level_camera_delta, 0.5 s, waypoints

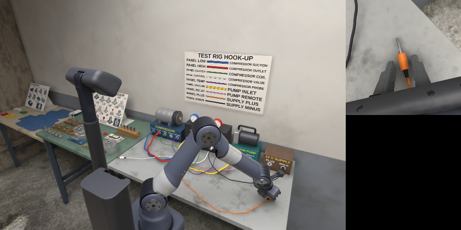R 457 805 778, 42 87 27, 55 0 -84, 29. Base. Camera 1643, -1 41 91, 100 3 0

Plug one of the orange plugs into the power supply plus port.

R502503500500500500500 B500500500
